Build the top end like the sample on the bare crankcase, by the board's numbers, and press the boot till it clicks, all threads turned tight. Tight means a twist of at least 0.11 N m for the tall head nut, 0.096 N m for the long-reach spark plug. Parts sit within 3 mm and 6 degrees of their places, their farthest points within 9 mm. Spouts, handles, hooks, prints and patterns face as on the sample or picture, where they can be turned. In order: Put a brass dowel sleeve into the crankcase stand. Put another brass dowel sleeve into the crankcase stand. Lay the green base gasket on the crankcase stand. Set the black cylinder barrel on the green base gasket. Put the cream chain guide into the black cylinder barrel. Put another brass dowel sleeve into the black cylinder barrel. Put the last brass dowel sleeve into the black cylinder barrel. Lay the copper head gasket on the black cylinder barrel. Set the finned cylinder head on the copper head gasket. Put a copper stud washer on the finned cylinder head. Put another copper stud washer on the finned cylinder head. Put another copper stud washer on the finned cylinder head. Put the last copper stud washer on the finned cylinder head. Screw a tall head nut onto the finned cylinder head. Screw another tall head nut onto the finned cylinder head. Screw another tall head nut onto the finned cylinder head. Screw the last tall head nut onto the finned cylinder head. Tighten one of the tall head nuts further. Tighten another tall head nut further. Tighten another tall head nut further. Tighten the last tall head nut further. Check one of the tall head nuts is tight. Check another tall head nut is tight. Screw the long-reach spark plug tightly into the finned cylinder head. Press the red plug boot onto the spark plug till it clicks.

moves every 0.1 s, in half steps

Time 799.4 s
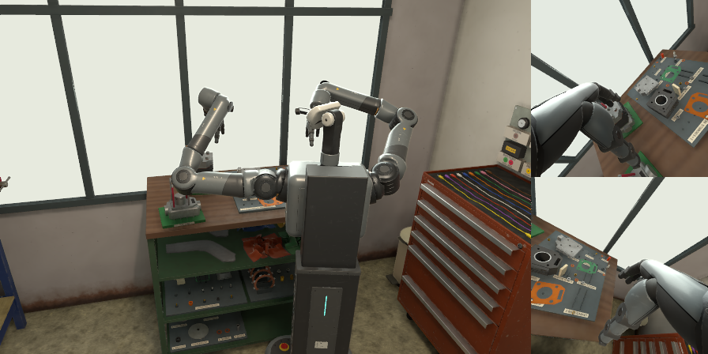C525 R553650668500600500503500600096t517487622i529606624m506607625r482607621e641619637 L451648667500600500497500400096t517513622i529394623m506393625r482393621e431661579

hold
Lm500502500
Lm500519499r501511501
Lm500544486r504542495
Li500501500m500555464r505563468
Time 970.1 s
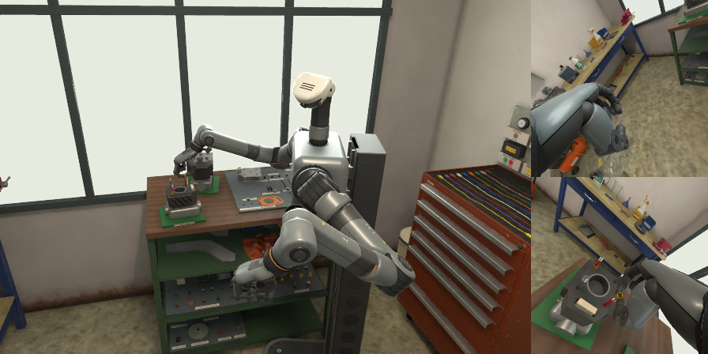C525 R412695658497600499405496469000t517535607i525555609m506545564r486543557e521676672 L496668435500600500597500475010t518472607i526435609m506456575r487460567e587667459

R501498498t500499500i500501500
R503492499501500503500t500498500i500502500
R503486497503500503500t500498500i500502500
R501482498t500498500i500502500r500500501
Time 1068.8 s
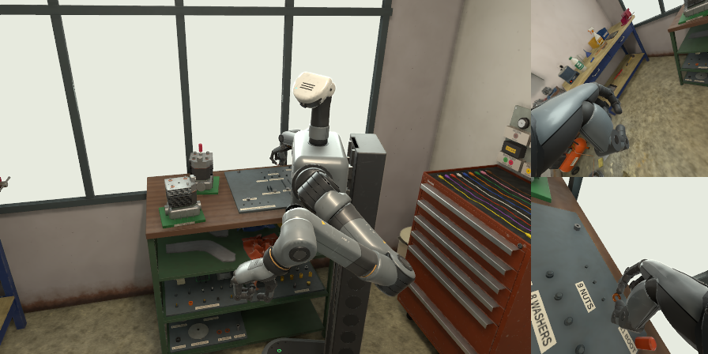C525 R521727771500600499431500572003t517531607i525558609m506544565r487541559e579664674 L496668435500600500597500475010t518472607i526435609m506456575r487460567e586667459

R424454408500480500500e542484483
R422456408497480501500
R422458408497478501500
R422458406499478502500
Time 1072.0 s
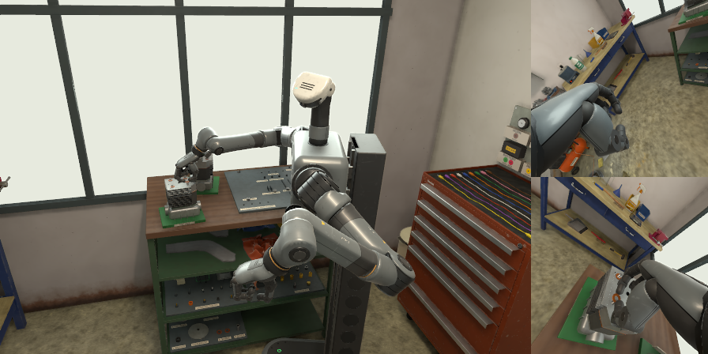C525 R417692642500600500401500485003t517531608i525557609m506544565r487542558e524654684 L496668435500600500597500475010t518472607i526435609m506456575r487460567e587667459

hold
R501502503502500501500
R500502506506500502500
R499504508506500500500
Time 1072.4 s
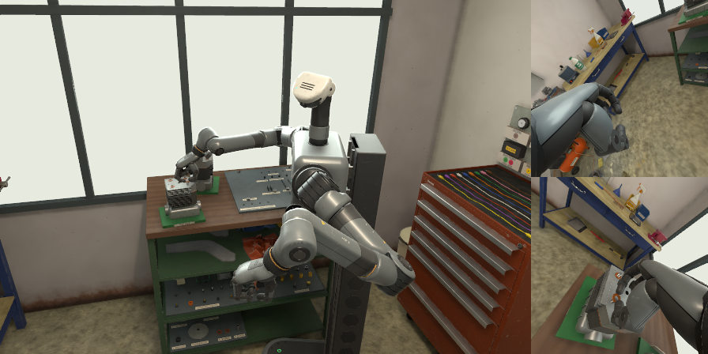C525 R418693642500600501401500485003t517531608i525557609m506544565r487542558e524654684 L496668435500600500597500475010t518472607i526435609m506456575r487460567e587667459

R501508504
R501510503
R500512500
R500512500
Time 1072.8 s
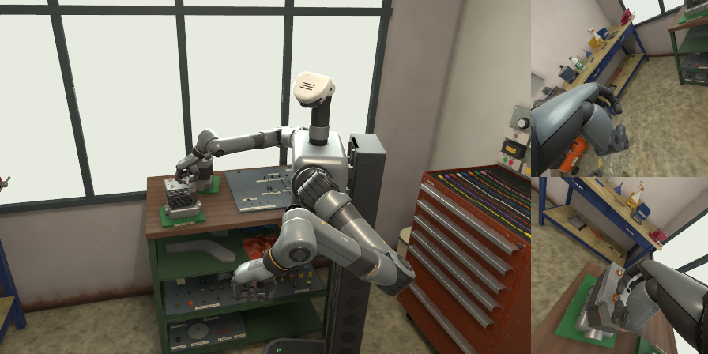C525 R418695643500600503401501485003t517531608i525557609m506544565r487542558e524654684 L496668435500600500597500475010t518472607i526435609m506456575r487460567e587667459

R500510500
R500508500
hold
hold
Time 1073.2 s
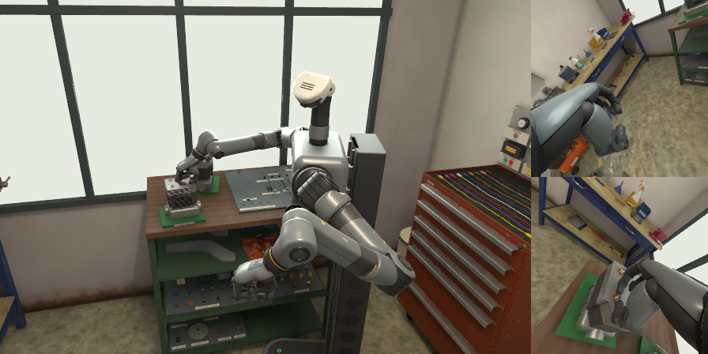C525 R418696643500600503401501485003t517531608i525557609m506544565r487542558e524655684 L496668435500600500597500475010t518472607i526435609m506456575r487460567e587667459

Ri500497498
Rt500502499i500499499
Rt500499500i500501500
hold
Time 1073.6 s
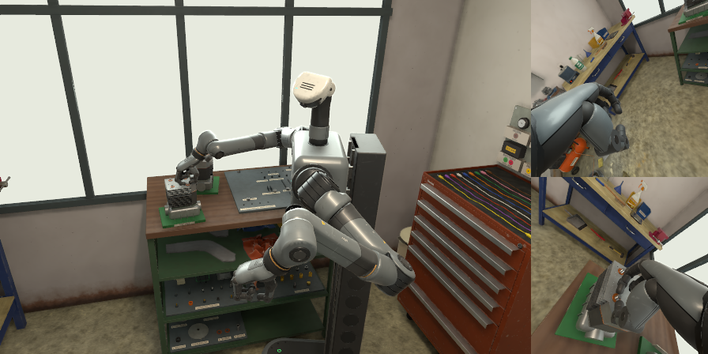C525 R418696643500600503401501485004t517531608i525558609m506544565r487542558e524655684 L496668435500600500597500475010t518472607i526435609m506456575r487460567e587667459

Rt500497500i500502500
Rt500494500i501508500m500500504r500499503
Rt500494501i501509500m500500506r500499505
Rt500497500m500499507r500498506
